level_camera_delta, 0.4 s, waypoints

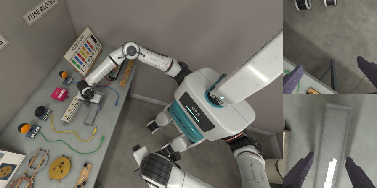R -218 851 359, 0 100 0, 98 0 -18, 75. L 85 617 -4, 0 100 0, 51 0 -86, 128. Base. Camera 881, 11 86 49, 99 -13 0

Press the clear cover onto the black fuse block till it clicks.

R500500500500500500463 L500500500 B500500500
